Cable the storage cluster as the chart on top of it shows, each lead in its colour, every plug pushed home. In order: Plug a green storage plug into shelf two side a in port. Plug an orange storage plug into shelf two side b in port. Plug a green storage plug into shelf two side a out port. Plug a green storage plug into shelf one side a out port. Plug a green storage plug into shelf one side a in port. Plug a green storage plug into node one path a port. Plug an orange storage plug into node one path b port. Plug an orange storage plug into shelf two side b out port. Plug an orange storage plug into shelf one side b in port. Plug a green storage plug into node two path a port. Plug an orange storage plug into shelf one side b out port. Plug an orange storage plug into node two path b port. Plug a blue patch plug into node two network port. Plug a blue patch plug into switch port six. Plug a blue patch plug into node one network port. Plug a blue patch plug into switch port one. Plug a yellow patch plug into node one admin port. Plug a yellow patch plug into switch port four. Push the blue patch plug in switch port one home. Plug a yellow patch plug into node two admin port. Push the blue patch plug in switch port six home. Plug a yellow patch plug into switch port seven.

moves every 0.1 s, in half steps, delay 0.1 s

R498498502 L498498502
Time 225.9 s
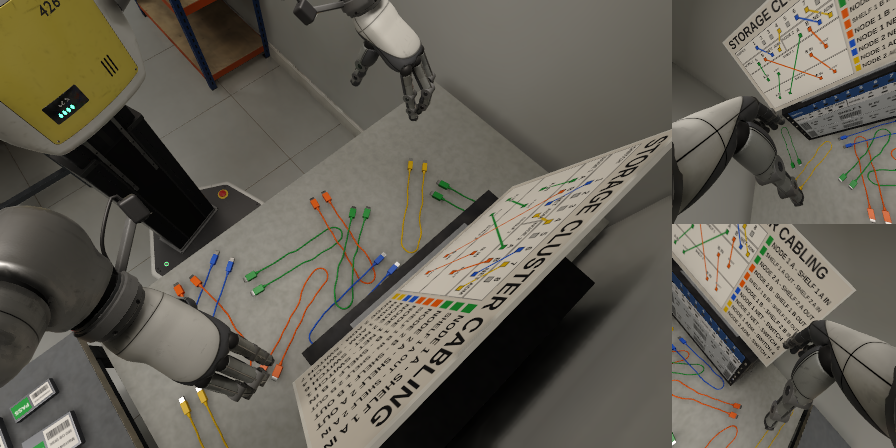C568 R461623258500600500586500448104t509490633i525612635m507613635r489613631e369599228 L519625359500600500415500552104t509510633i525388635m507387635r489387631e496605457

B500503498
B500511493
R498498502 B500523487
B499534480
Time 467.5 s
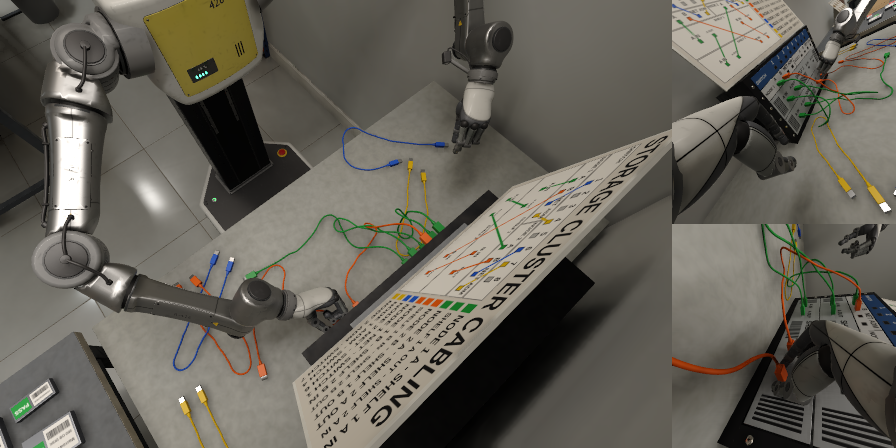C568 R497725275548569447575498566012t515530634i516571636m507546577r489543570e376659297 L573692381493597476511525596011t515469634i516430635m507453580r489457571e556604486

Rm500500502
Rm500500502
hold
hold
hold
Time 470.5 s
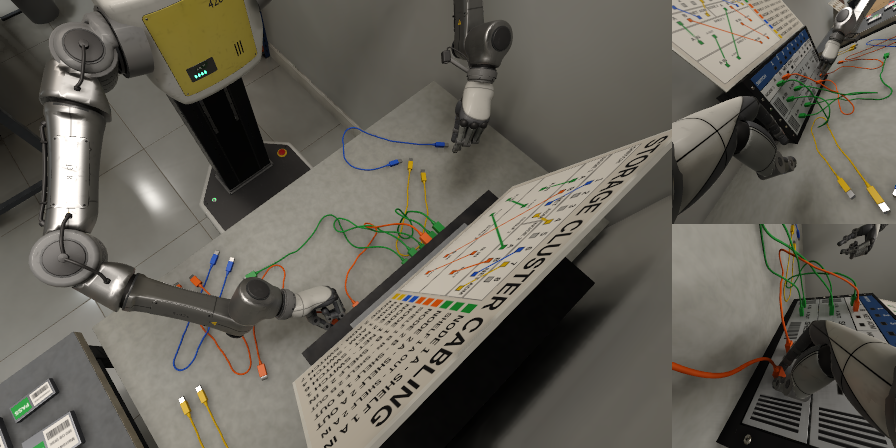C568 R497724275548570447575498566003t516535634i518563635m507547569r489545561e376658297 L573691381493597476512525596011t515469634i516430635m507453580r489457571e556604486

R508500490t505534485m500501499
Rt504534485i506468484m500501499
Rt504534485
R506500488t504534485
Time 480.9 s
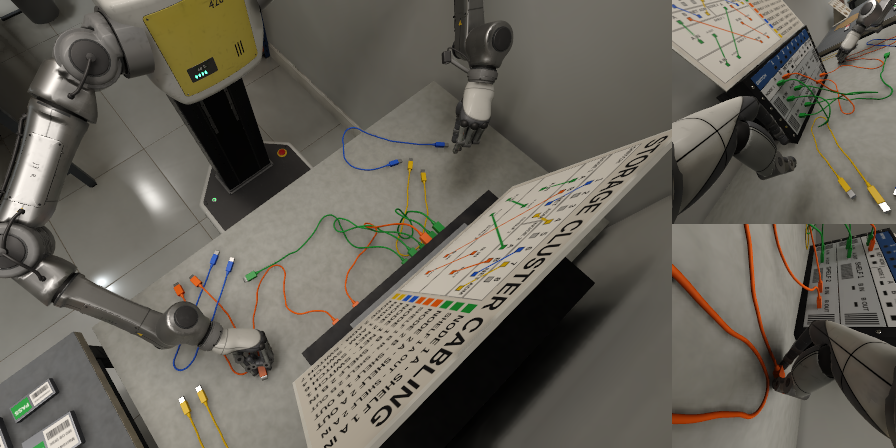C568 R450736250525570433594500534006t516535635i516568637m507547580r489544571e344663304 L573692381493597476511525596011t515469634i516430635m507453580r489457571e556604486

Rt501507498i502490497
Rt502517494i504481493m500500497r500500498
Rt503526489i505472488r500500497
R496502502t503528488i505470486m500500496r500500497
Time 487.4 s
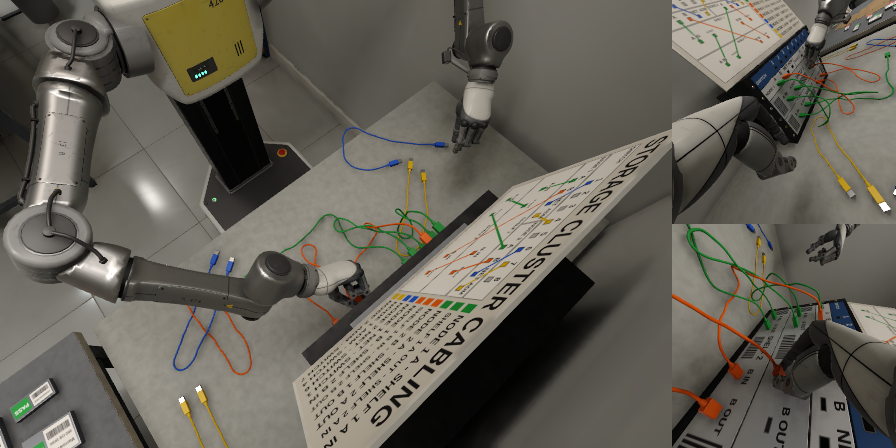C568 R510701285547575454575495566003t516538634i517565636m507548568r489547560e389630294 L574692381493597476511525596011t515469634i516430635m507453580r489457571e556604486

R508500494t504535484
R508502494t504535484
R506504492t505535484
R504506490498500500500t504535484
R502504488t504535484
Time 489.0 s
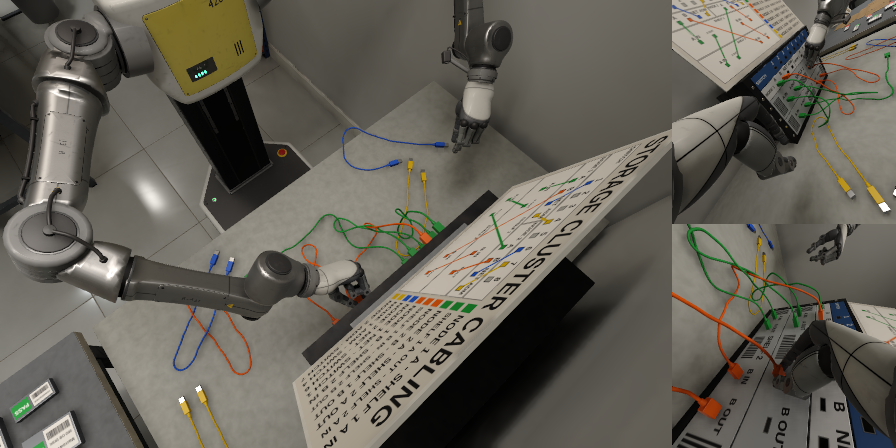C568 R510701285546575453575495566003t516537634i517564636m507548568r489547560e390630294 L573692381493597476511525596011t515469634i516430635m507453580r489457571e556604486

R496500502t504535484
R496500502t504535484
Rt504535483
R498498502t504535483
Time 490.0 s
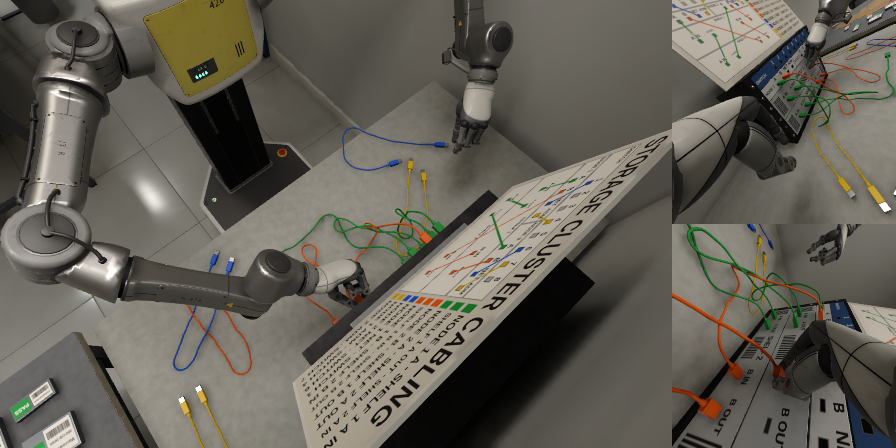C568 R510701285546575453575495566007t516535634i517566636m507548568r489547560e389629294 L573692381493597476511525596011t515469634i516430635m507453580r489457571e556604486

Rt500500499
Rt500498500i500502500
Rt499495499i499506499m500499503r500499503
Rt499496500i499504499m500500505r500497506
Rt500498500i500502499m500497506r500497507
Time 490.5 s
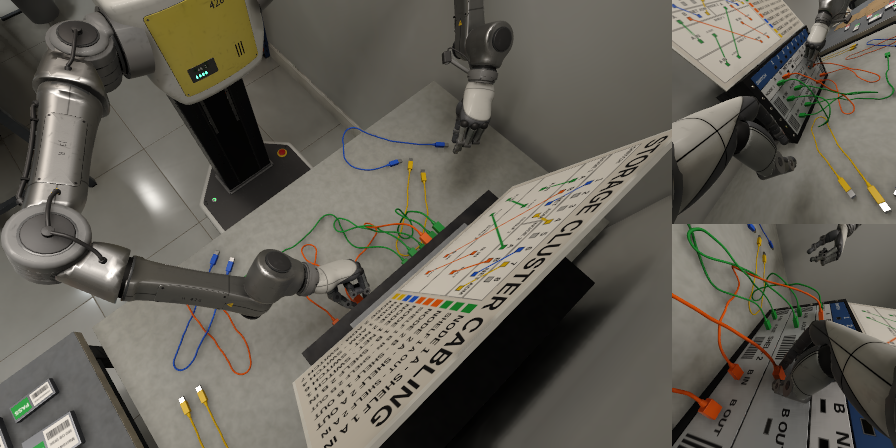C568 R510701285546575453575495566011t515531634i516570636m507548569r489546562e389629294 L573692381493597476511525596011t515469634i516430635m507453580r489457571e556604486

R496496502m499499507r500498507
R486486512t500501500i500499500m499500505r500499505
R474474524m499501505
R461464537500504500500r500500502
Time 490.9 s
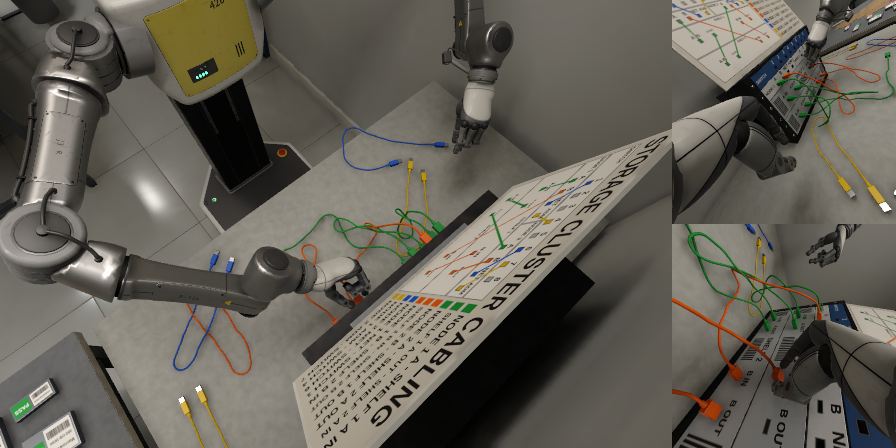C568 R508699287546575453575495566012t515531634i516571635m507546577r489543570e388627293 L574692381493597476511525596011t515469634i516430635m507453580r489457571e556604486

R451462543500512500500i500499500
R443474543500530500500m500501502e508392518
R435490537498548500500e538380529
R426502533498562500500e542412527
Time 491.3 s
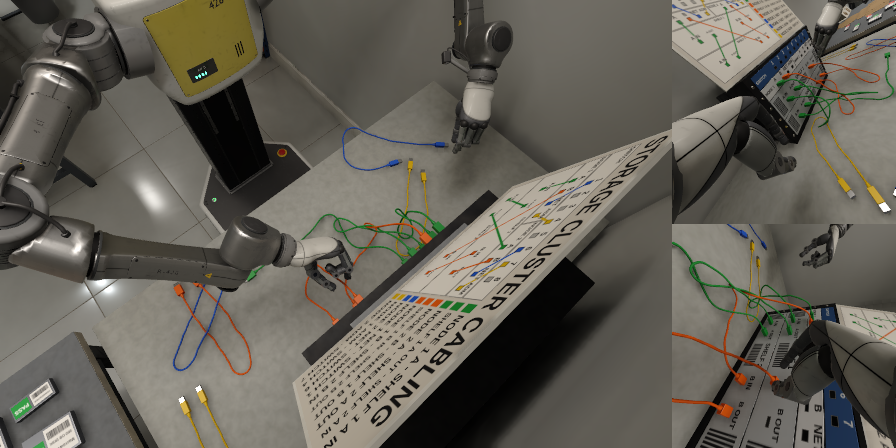C568 R497693295539574446584495553012t515531634i516571636m506547580r489543571e385610295 L573692381493597476511525596011t515469634i516430635m507453580r489457571e555604486

R416518529498570502500e532474512
R410538527496572506500e538522499
R412554529496572506500e558546497
R416562529496572506500e574560501
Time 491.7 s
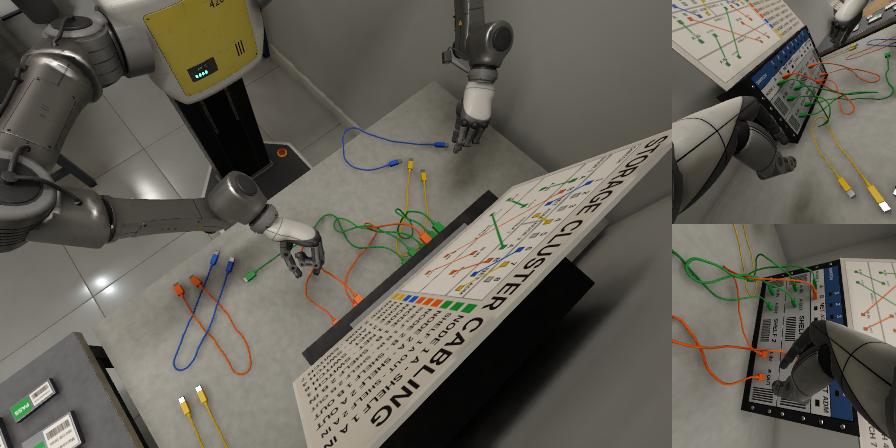C568 R478698301507574433600496506012t515531634i517570636m507547580r489543571e391602298 L573692381493597476511525596011t515469634i516430635m507453580r489457571e556604486

R416568531496570506500e578572505
R416568531496570506500e574578507
R418566531496570506500e560586505
R424558527496564504500e544586507
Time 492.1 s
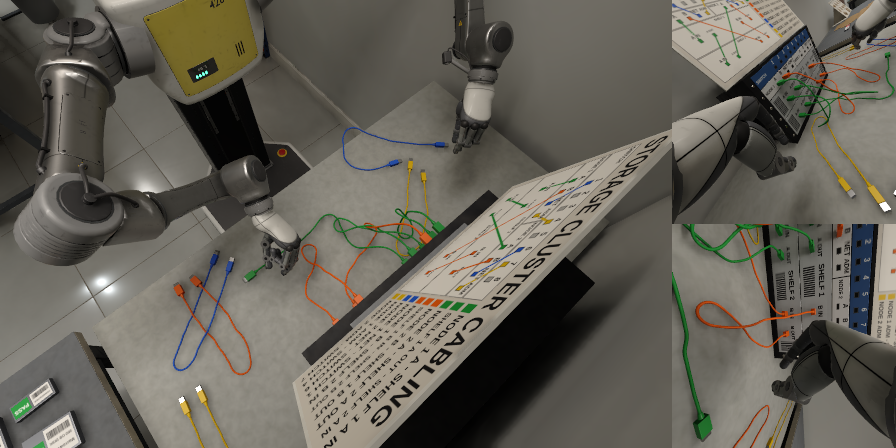C568 R457714308466572440587499450012t515531634i517570636m507547580r489543571e407620298 L574692381493597476511525596011t515469634i516430635m507453580r489457571e556604486

R432550523498558504500e528572504
R450536517500544504500
R466522512500528504500
R482510506500514502500
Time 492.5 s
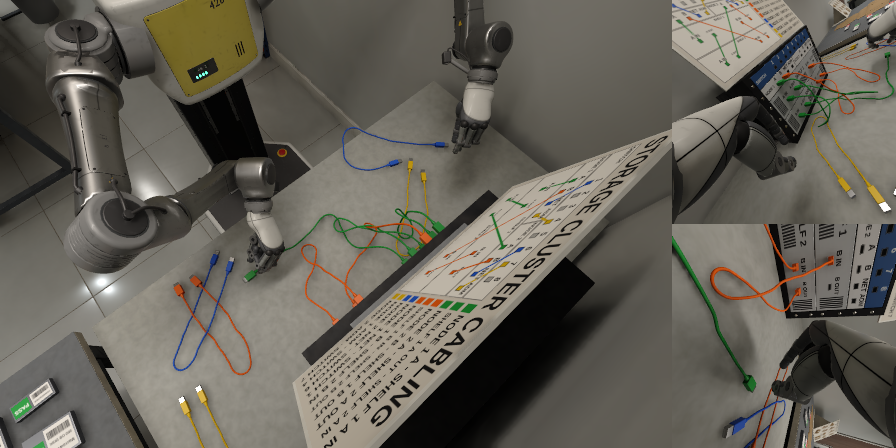C568 R446721311448571453567500426012t515531634i517570636m507547580r489543571e410630299 L573692381493597476511525596011t515469634i516430635m507453580r489457571e556604486

hold
hold
hold
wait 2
R498502500
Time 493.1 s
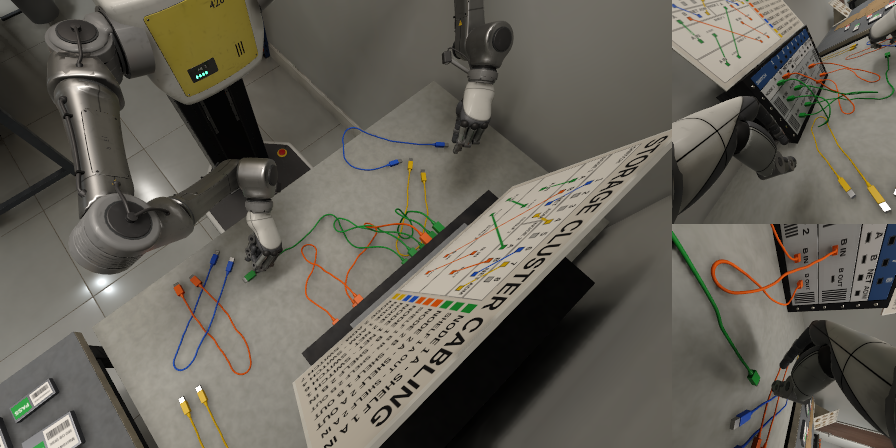C568 R444722312446571455564500424012t515531634i517570636m507547580r489543571e410632299 L574692381493597476511525596011t515469634i516430635m507453580r489457571e556604486

hold
hold
hold
R490516496t500498500i500502500
R482534490
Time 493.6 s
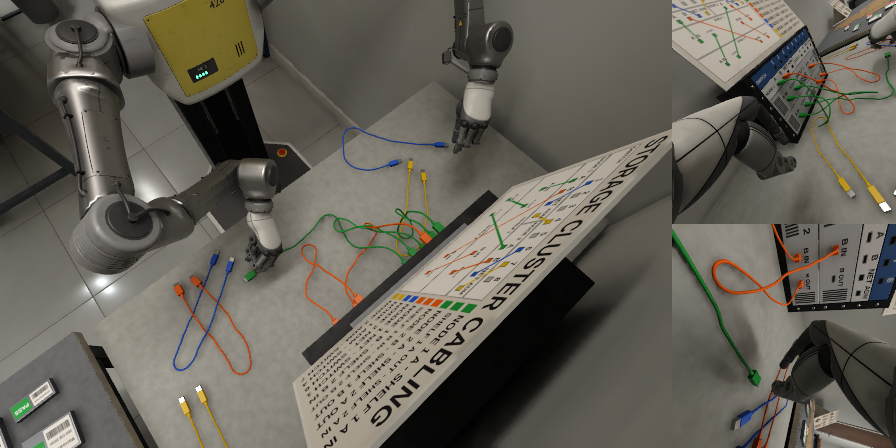C568 R444722312446571455564500424012t515531634i517570636m507547580r489543571e410633299 L574692381493597476511525596011t515469634i516430635m507453580r489457571e556604486

R478550486500498500500
R478554486e492534500
R484548492498498498500e500528502
R492536496
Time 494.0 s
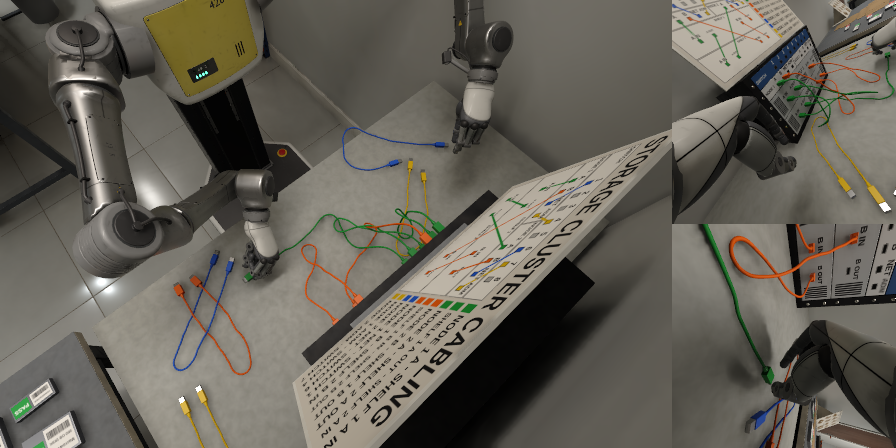C568 R441732309446571454565501424015t515529634i517572636m507548580r489543571e408639299 L573692381493597476511525596011t515469634i516430635m507453580r489457571e556604486

R496518500500498500500
R498504500
Ri500501500
hold
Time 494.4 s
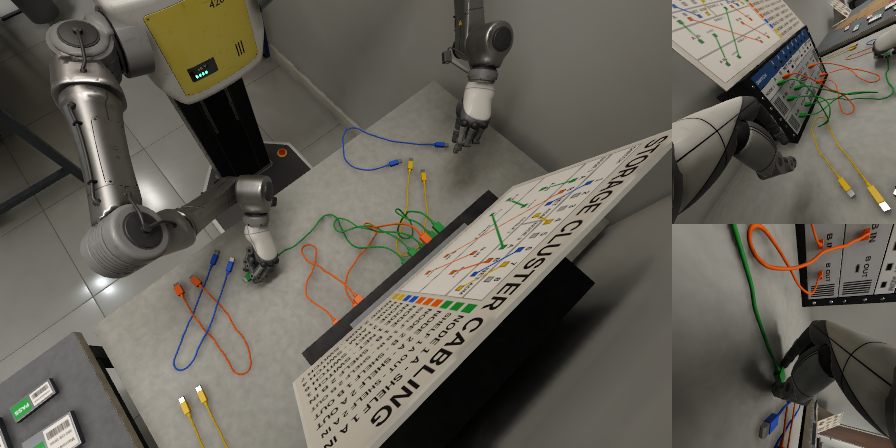C568 R440737309447570453566499425015t515529634i516572635m507548580r489543571e409642299 L574692381493597476511525596011t515469634i516430635m507453580r489457571e556604486

Rt500501500i500499500
Rt501504500i501496500
hold
Rt501505500i501495500
Rt501505500i501494500
Rt501505500
Rt501506500i501492500
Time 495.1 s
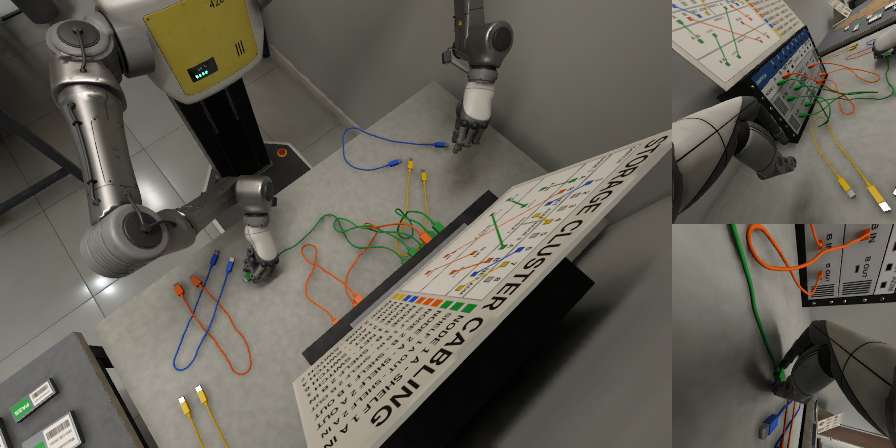C568 R440737309447570453566499425012t515531635i516570636m507547580r489543571e409642299 L574692381493597476511525596011t515469634i516430635m507453580r489457571e556604486

Rt501506500i501491499
Rt501507500i501490499
Rt502508499i502488498
Rt502509499
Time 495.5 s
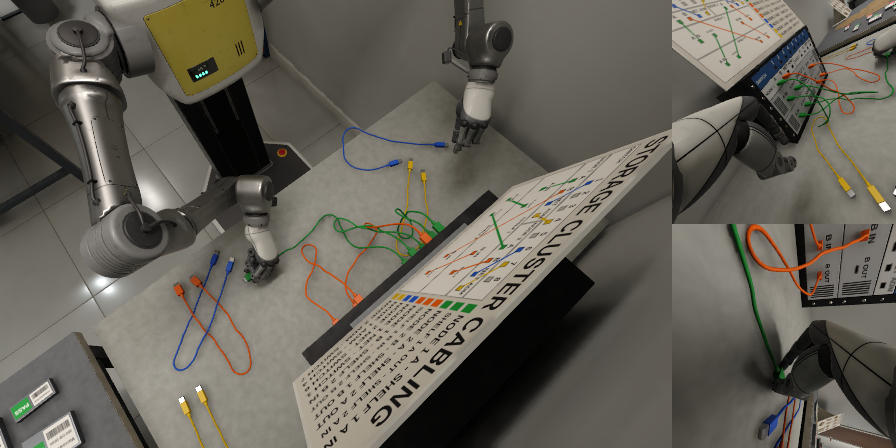C568 R440736309447570453566499425008t516533635i516567637m507547580r489543571e409642299 L574692381493597476511525596011t515469634i516430635m507453580r489457571e556604486

Rt501506498i501492498
Rt502515495i503483494m500500498r500500498
Rt503525491i505473490m500500496r500500497
R494504502t503530488i506467485r500500497
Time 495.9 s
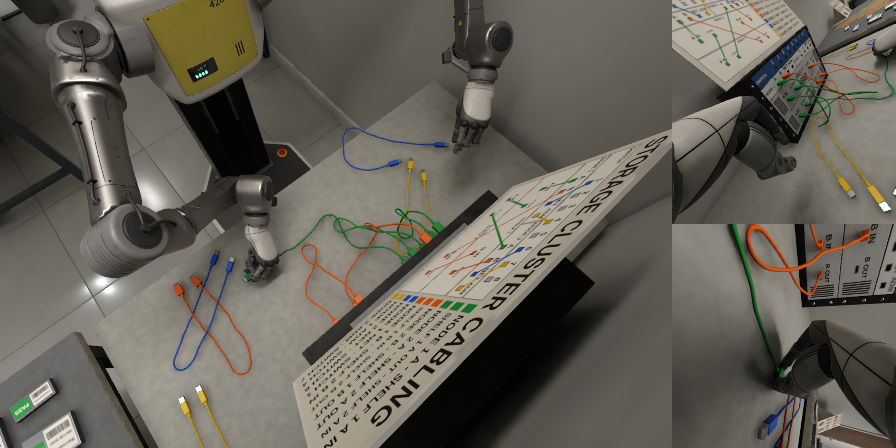C568 R440736309447570453566499425005t516535635i516565637m507548580r489543571e409642299 L574692381493597476511525596011t515469634i516430635m507453580r489457571e556604486

R494492502t503529488m500500497r500500497
R494480502t503529488m500500497r500500497
R496470500t503526491i505472488m500500497r500500497
R498470500t502518494i503479492m500500497r500500497
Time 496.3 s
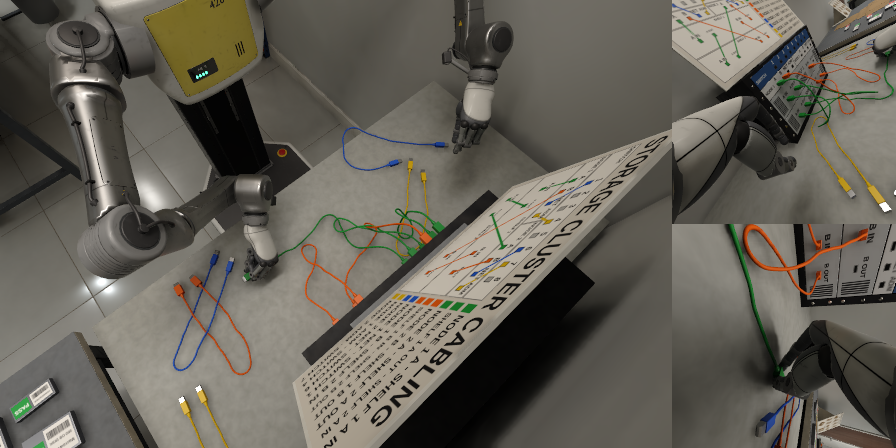C568 R440735309447570453566500425003t516537635i518564637m507548576r489543567e408641299 L574692381493597476511525596011t515469634i516430635m507453580r489457571e556604486

R498482502t501514496i502483494m500500497r500501497
Rt501515495m500500497r500501497
Rt501515495m500500497r500501497
Rt502516495m500500497r500501498
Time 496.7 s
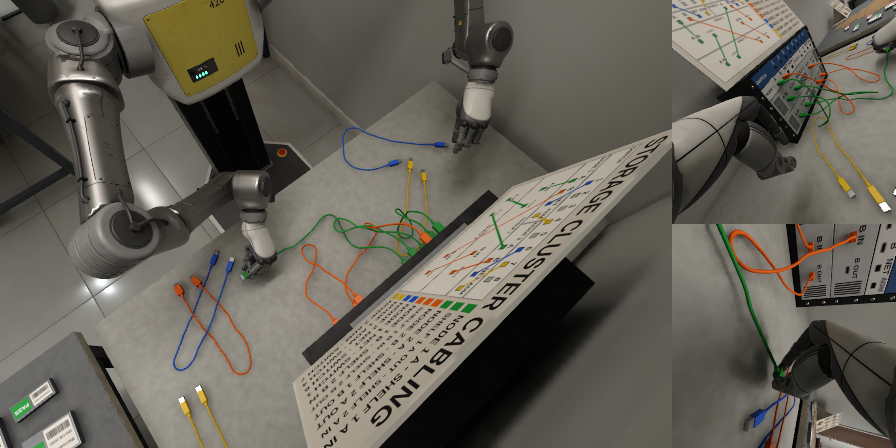C568 R440731309447571453566500425005t516535635i517564637m507548572r489544563e407638298 L574692381493597476511525596011t515469634i516430635m507453580r489457571e556604486

R498496500t502518494i503481493m500500497
R500478500t502520494i503480493m500501497r500502499
R504460498500496498500t502520494e500464498
R520450496500482498500t502520494
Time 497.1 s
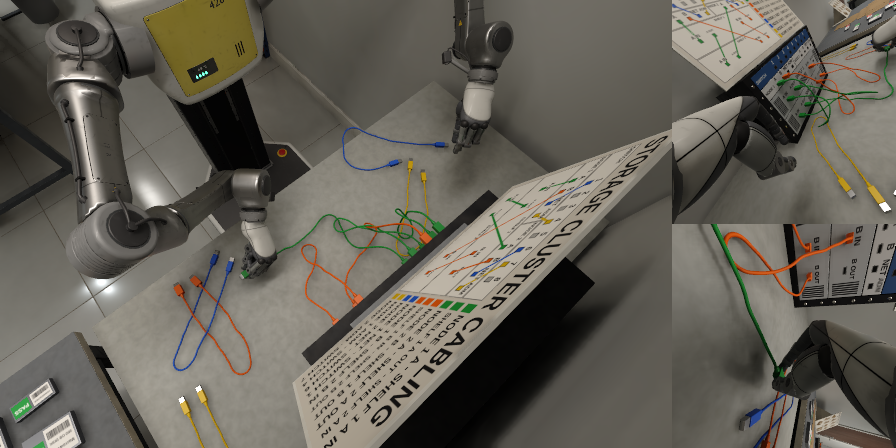C568 R440728309447571453566500425005t516535635i517564637m507549568r489546561e407637298 L574692381493597476511525596011t515469634i516430635m507453580r489457571e556604486

R542446495500466500500t502520494
R564442493498448500500t502522493i504478491
R578438491498434500500t503525491i505474489e468446492
R584434489498428498500t503528489i505471487e426474481
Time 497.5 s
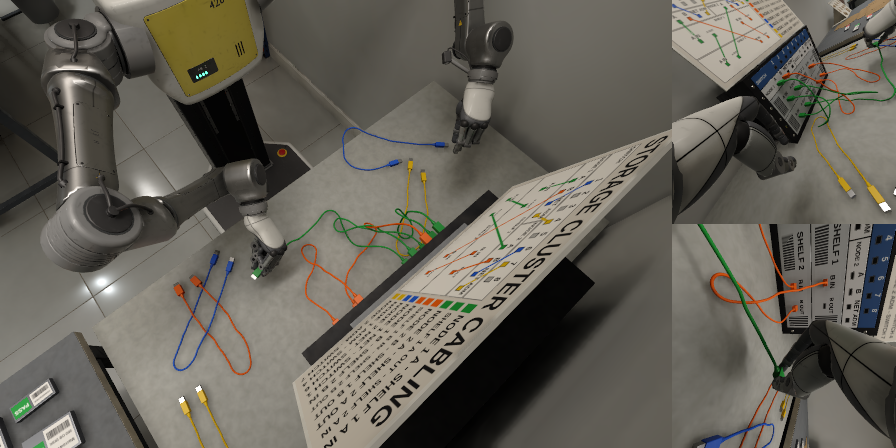C568 R452716307464570439586499448005t516535635i517563637m507549568r489547560e407625298 L574692381493597476511525596011t515469634i516430635m507453580r489457571e556604486

R584432487498428498500t504532487i506468485e412480479
R584432483498426496500t505535485i507466483e422460489
R586432483498426496500t505538483i506462480e440440499
R588430483500426496500t505538483e444444503
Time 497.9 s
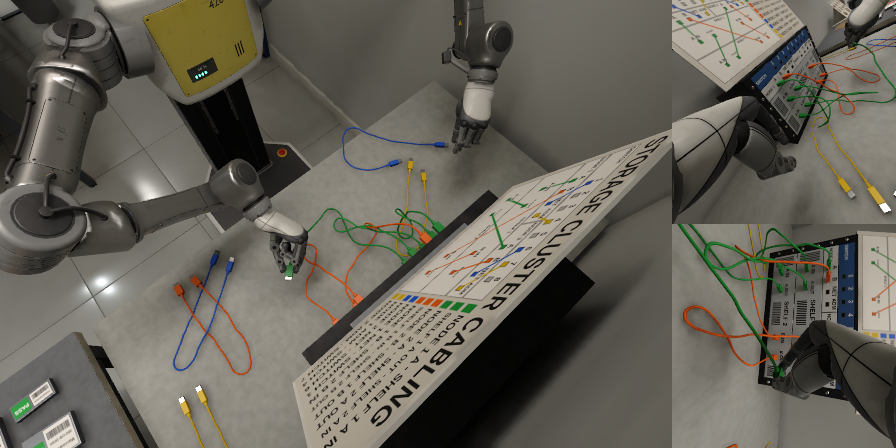C568 R473702304501569428600498499004t516536635i517563637m507549567r489547560e392617295 L573692381493597476511525596011t515469634i516430635m507453580r489457571e556603486

R588430483500426496500t505538482e448460503
R584432481500428494500t505537483e456482501
R578440477502432496500t505537483
R568458465502450498500t505537483
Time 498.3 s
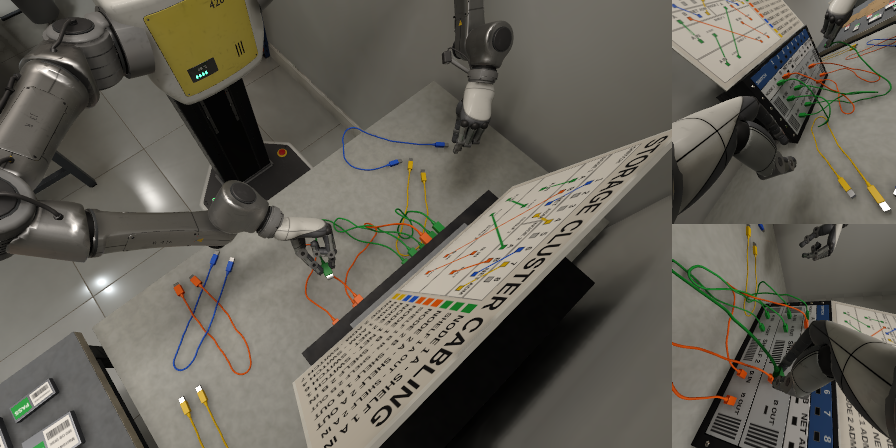C568 R494688301539568438587497550004t516536635i517563637m507549567r489547560e383607296 L574692381493597476511525596011t515469634i516430635m507453580r489457571e556604486

R557476455502470498500t505537483
R545494457502486498500t505537483
R532502466t505537483
R514502482t505537483
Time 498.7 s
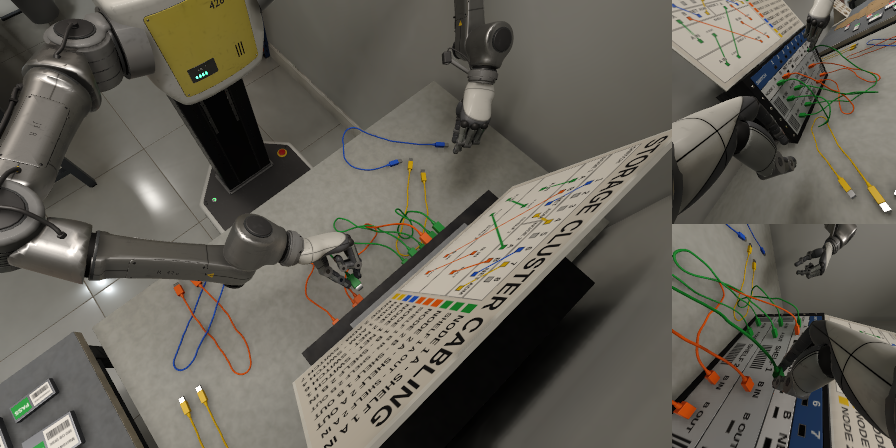C568 R506684292550568447575496566004t516536635i517563637m507549567r489547560e383612295 L574692381493597476511525596011t515469634i516430635m507453580r489457571e556604486

R502498494500500498500t505534485i507465483
Rt504526490i505473488r499500499
Rt503519494i503480493m500500499
Rt503519494
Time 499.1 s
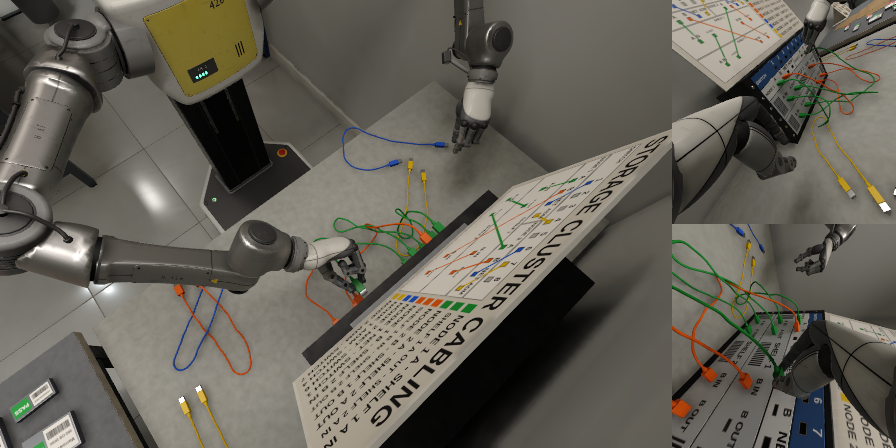C568 R507684291551568447575496566004t516536635i517564637m507549567r489547560e384615294 L573692381493597476511525596011t515469634i516430635m507453580r489457571e555604486

Rt503519494
Rt503519494i504479492m500500501
hold
hold
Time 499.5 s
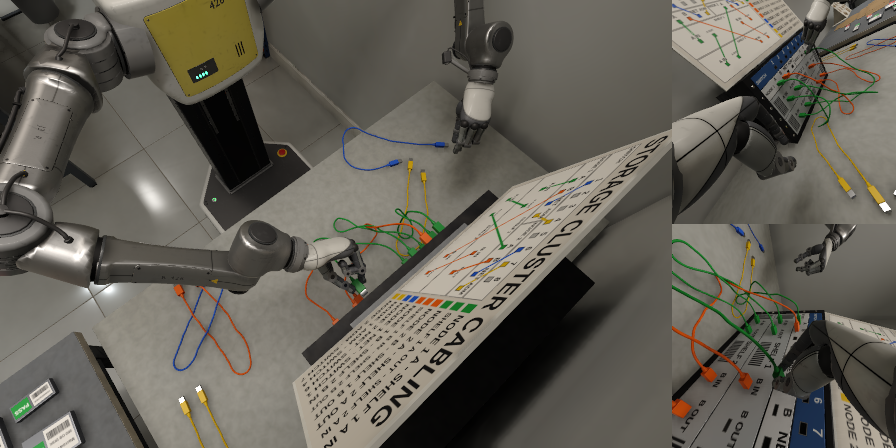C568 R507684291551568447575496566005t516535635i518564637m507549567r488547560e384615294 L574692381493597476511525596011t515469634i516430635m507453580r489457571e555604486

hold
hold
R500496500504500500500
R502496498508500500500
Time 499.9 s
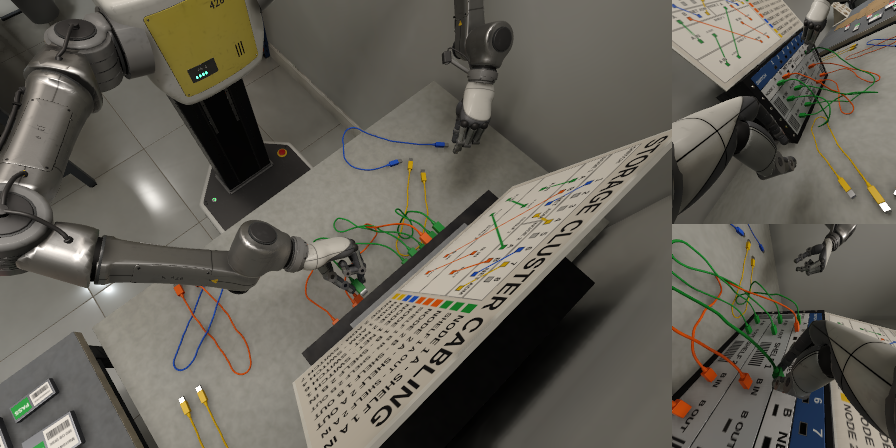C568 R507684291551568447575495566005t516535635i518563637m507549568r488547560e384615294 L573692381493597476511525596011t515469634i516430635m507453580r489457571e555604486

R504496494508502502500
R506498492506502502500
R506498494
R506500494
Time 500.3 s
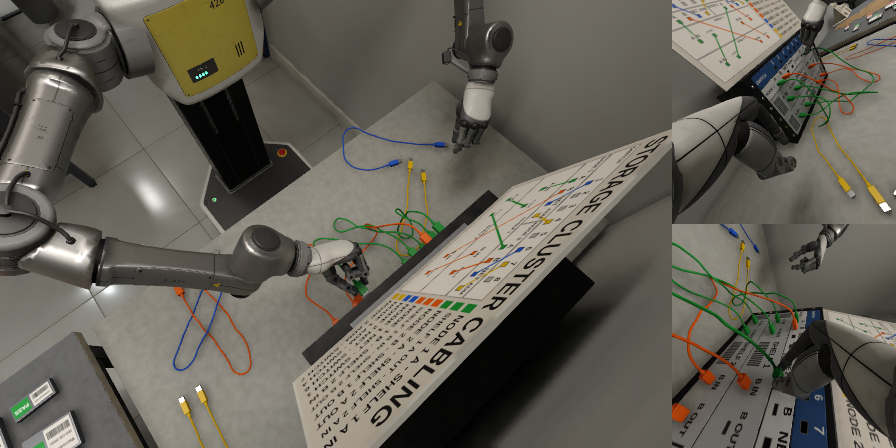C568 R509684289550571451575493565005t516535635i518563637m507549568r488547560e386616294 L574692381493597476511525596011t515469634i516430635m507453580r489457571e555604486

R504498492
R504498492t505520493
Rt505522493i502479492
Rt505526491i503476490r500500501
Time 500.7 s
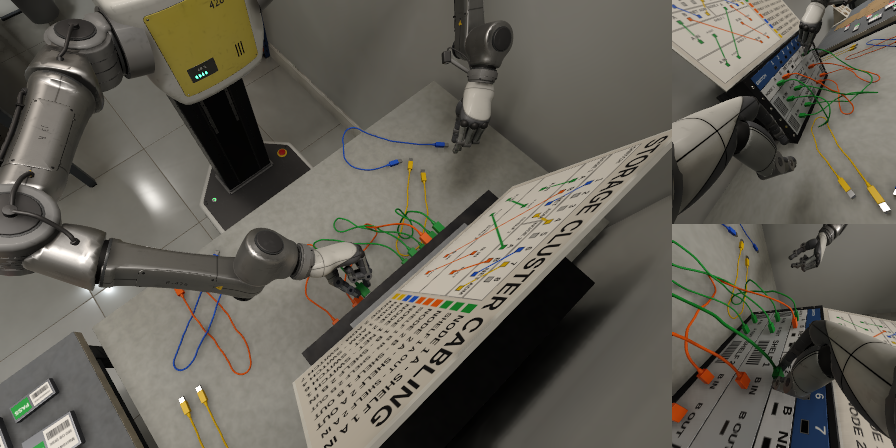C568 R510684289550572451575493565005t516535635i519563637m507549568r488547560e387616294 L573692381493597476511525596011t515469634i516430635m507453580r489457571e555604486

Rt506530489i504472488
Rt506533487i506470486
Rt507536485i507467484
Rt507539482i508464481
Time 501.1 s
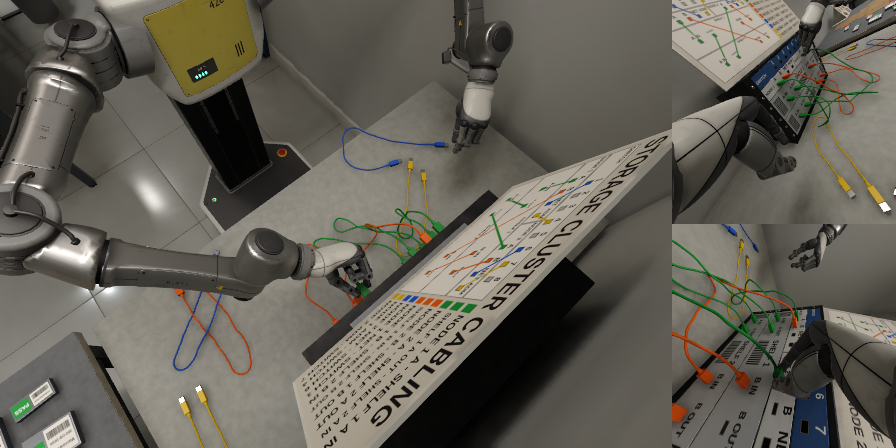C568 R510684288550572451575493565004t516535635i517563636m507549568r488547560e387616294 L573692381493597476511525596011t515469634i516430635m507453580r489457571e556604486

Rt507538482
Rt507538483
R502500492t507538483
R506500488
R508502486
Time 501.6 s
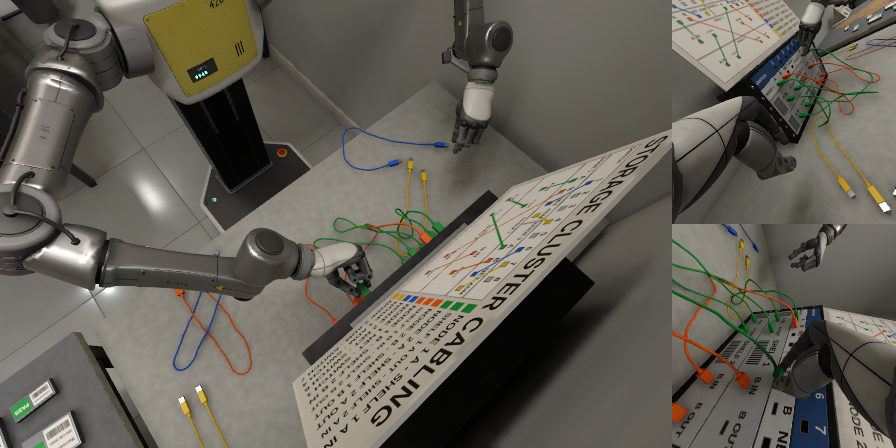C568 R510684288550572451575493565004t516536635i517563636m507549568r488547560e387617294 L573692381493597476511525596011t515469634i516430635m507453580r489457571e556604486

R508502484
R508502484
Rt505538482i508463480
Rt505538482
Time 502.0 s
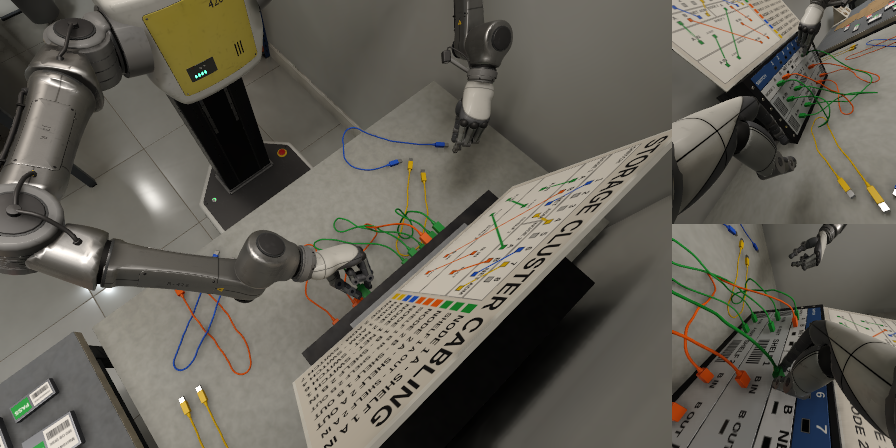C568 R511684288550572451575493565004t516536635i517563636m507549568r488547560e388617294 L573692381493597476511525596011t515469634i516430635m507453580r489457571e556604486

Rt505538482
Rt505537483
R504500484t505537483
R502500482t505537483
R506498484t505537483
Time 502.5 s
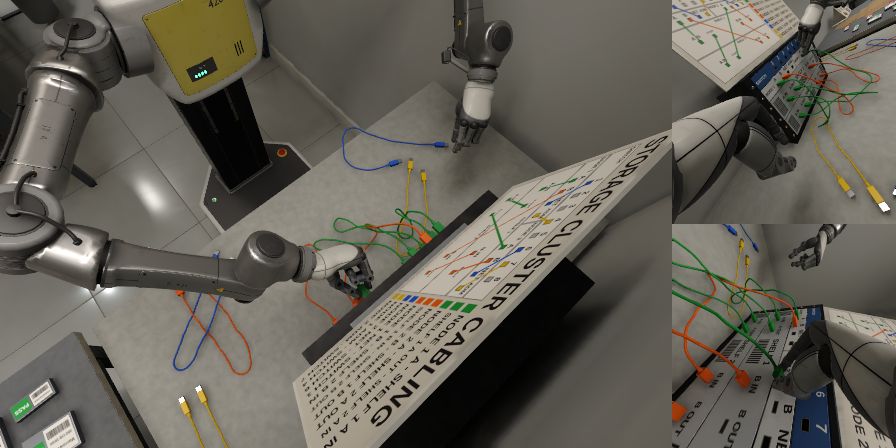C568 R510684288550572451575493566004t516536635i517563636m507549568r488547560e387617294 L573692381493597476511525596011t515469634i516430635m507453580r489457571e556604486

R508496486t505537483
R510500488t505537483
R512504490t505537483
R508506488t505538483
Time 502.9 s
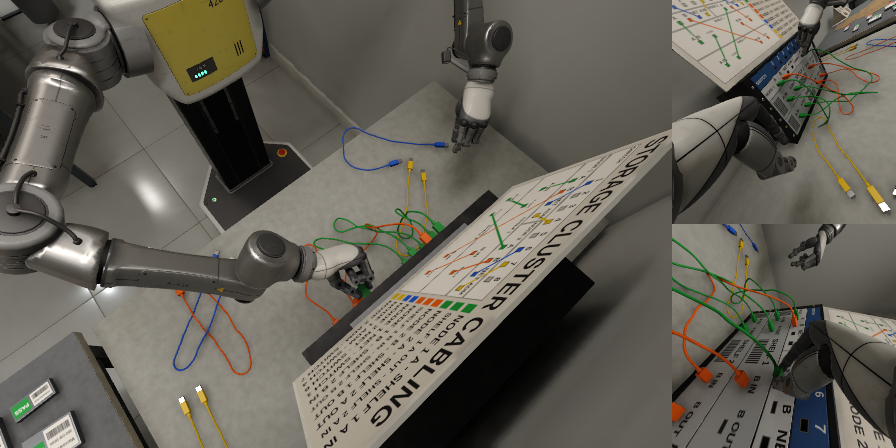C568 R511684288549572451575493565004t516536635i517563636m507549568r488547560e388617294 L573692381493597476511525596011t515469634i516430635m507453580r489457571e556604486

R506506484t505538483
R504504482t505538483
R502498482t505538483
R502496486t505538483
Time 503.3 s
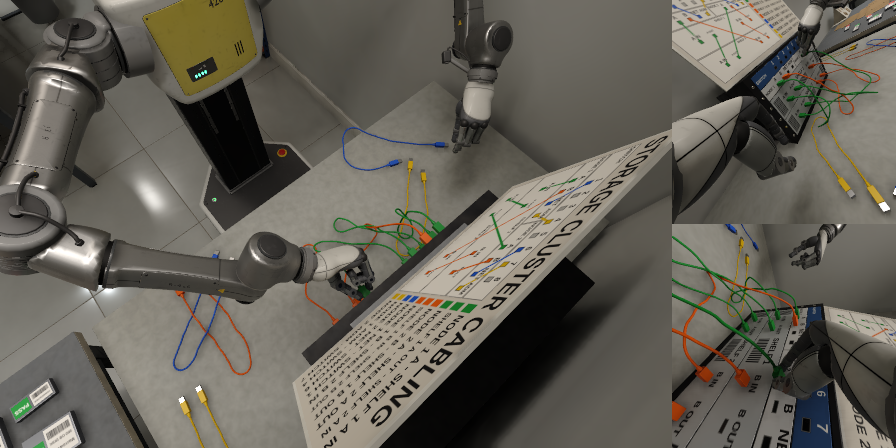C568 R511685287550572451575493565004t516536635i517563636m507549568r488547560e388618294 L573692381493597476511525596011t515469634i516430635m507453580r489457571e556604486

R506496488t505538483
R504498490t505538483
R504502490t505538483
Rt505538483
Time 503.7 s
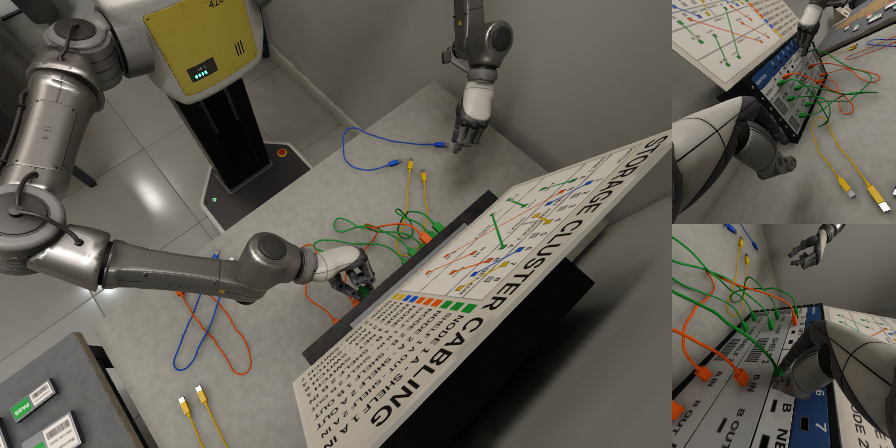C568 R511684287550572451575493565004t516536635i517563636m507549568r488547560e388617294 L573692381493597476511525596011t515469634i516430635m507453580r489457571e556604486

Rt505538483
Rt505538483
Rt505538483
R502502492t505538483
R498500498t505538483
R496498502t505538483
R496498504t505538483
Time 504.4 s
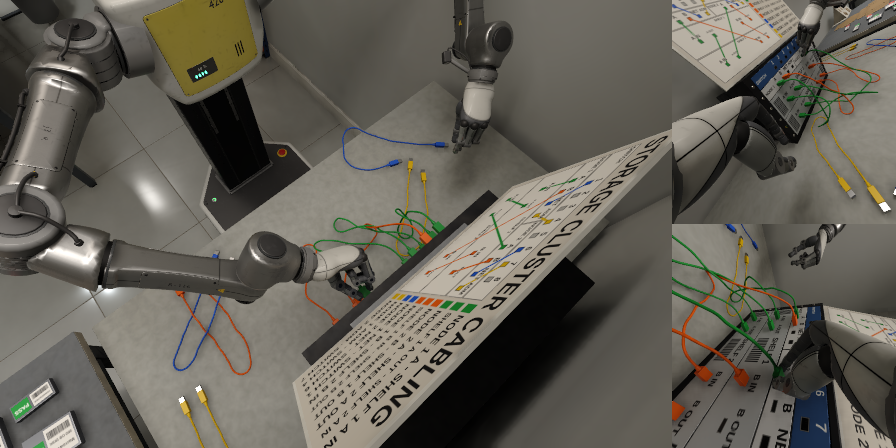C568 R511684287550572451575493565004t516535635i517563636m507549568r488547560e388617294 L574692381493597476511525596011t515469634i516430635m507453580r489457571e556604486

Rt505538483
Rt505538483
R496498502t504531488i506470486r500500499
Rt502521493i503480492m500500499
Rt501507498i501493498m500500499
Rt500500499i500501500m500500501r500500501
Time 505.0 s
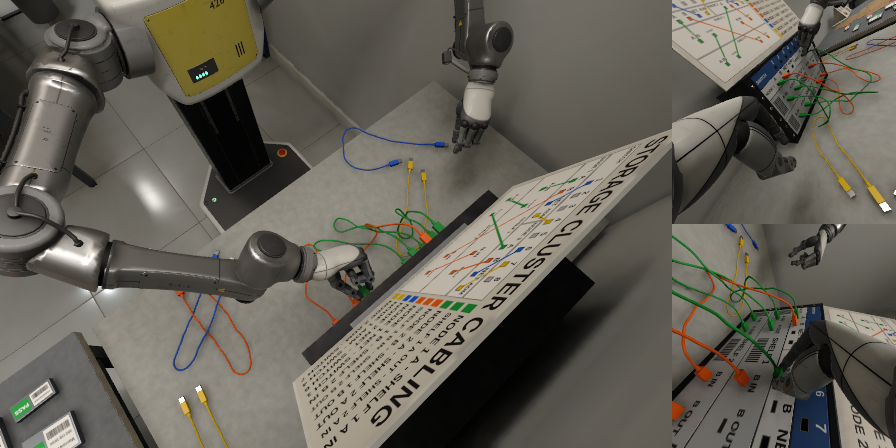C568 R511684287550571451576493565005t516535635i517563636m507549567r488547560e387617294 L574692381493597476511525596011t515469634i516430635m507453580r489457571e556604486

Rt500499500m500500501r500500501
hold
Ri500500499
Rt500498499i500502499
Rt499495499i499507499m500499503r500499503
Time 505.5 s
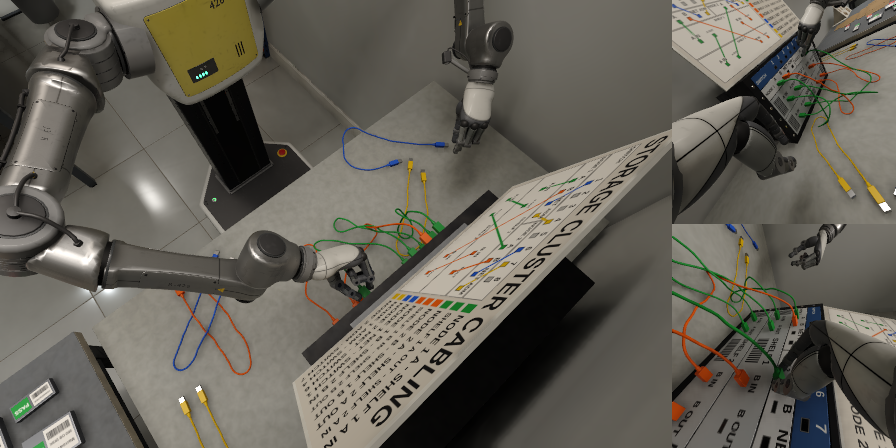C568 R511684287550571451575493565009t515532635i517565636m507549568r488547561e387617294 L573692381493597476511525596011t515469634i516430635m507453580r489457571e555604486

Ri499508499m500499504r500499505
Rt500499500i500504500m500498508r501499506
R496496502t500502500m500500505r501499506
R486486512i500498500m500501504r501499505
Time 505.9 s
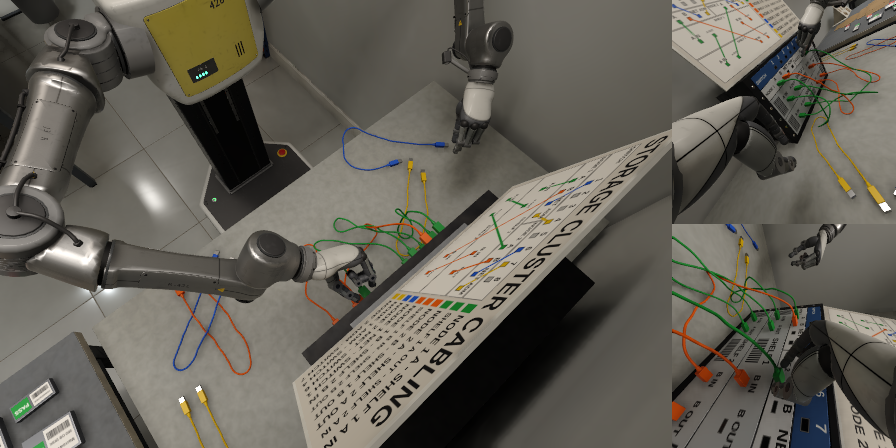C568 R511684287550571451575493565015t515529634i516572635m507547574r489545566e387617294 L573692381493597476511525596011t515469634i516430635m507453580r489457571e555604486

R474476522t500502500m500500502r500498504
R462470533500496500500m500500502
R453472537502490500500m500500502
R440492531502476502500m500500502r500500501
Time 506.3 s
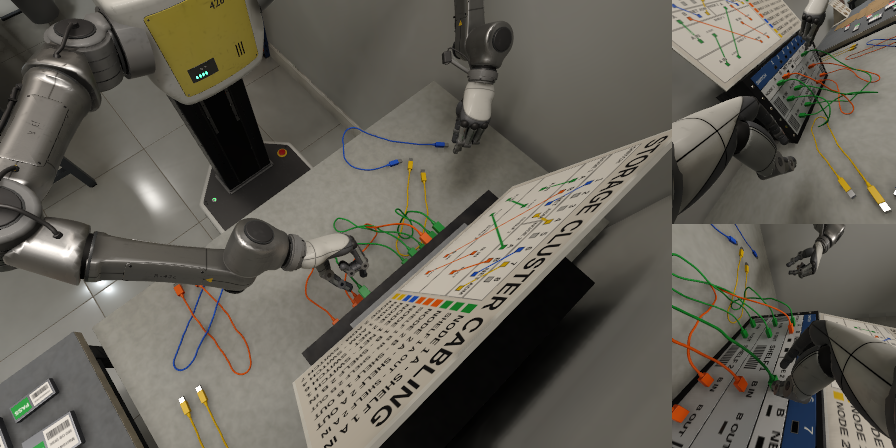C568 R505679293551571452574493567012t515531634i516571635m507548577r489543571e383612295 L573692381493597476511525596011t515469634i516430635m507453580r489457571e555604486

R428516521502458504500
R416534513502444506500m500500502
R408542509502436506500m500500502
R406546509502432508500
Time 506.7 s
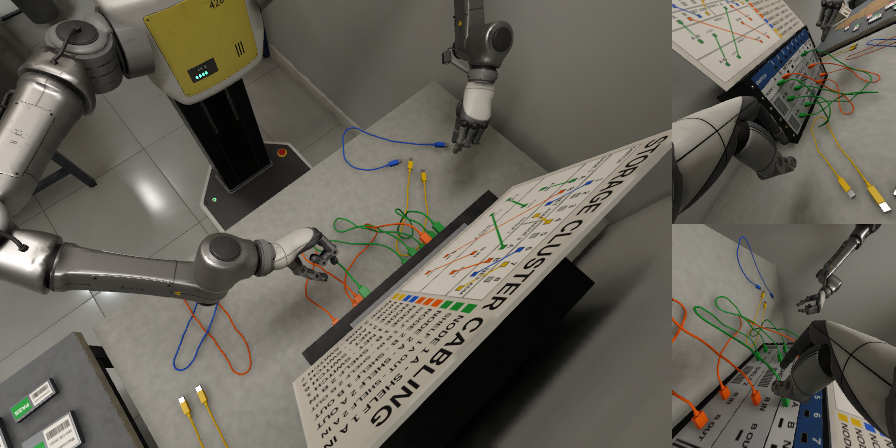C568 R488685299563574475543494590012t515531634i516570635m507548580r489543571e366621294 L573692381493597476511525596011t515469634i516430635m507453580r489457571e556604486

R410546509500432508500
R414546509500432508500
R416548509500432508500
R418546507498432508500
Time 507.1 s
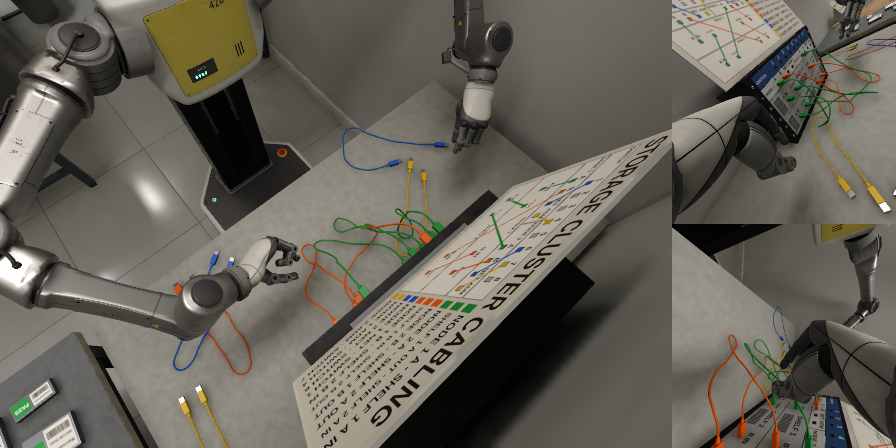C568 R471693302565576502501496600012t515531634i516570635m507547580r489543572e363626294 L573692381493597476511525596011t515469634i516430635m507453580r489457571e556604486

R418548507496432508500
R418546507494432508500
R420546507494432508500
R422546507494432508500
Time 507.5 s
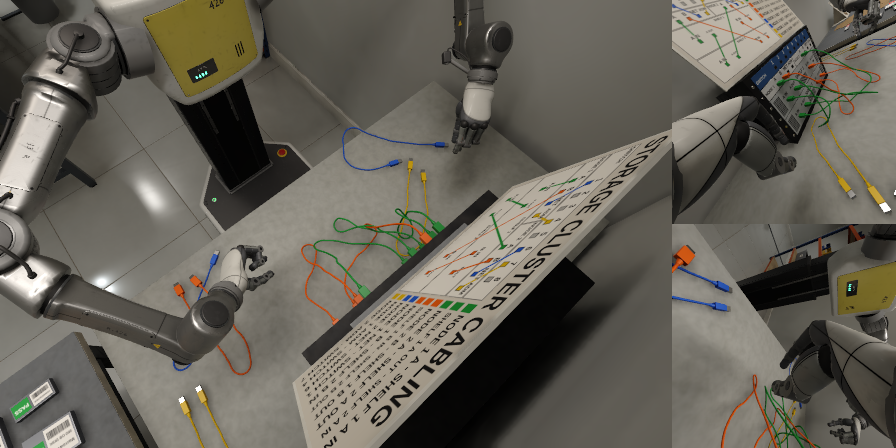C568 R453703304553579530453498588012t515531634i516570635m507547580r489543572e367629293 L573692381493597476511525596011t515469634i516430635m507453580r489457571e556604486

R424546509494432508500
R422546509492432506500e536502495
R422544511492432504500
R428540511492438504500
